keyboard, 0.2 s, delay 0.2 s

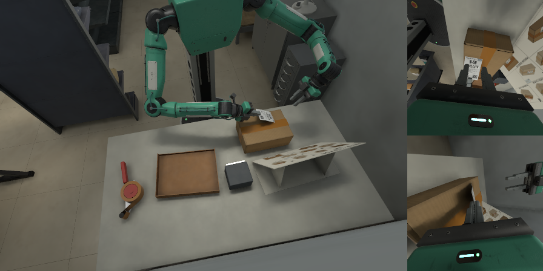R 233 900 663, 87 47 17, 46 -88 9, 0. L 418 846 696, -49 86 -10, 19 0 -98, 30. Base. Camera 1066, -6 86 51, 100 7 0

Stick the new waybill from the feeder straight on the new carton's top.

R> a4 f13 s1 j2 x1
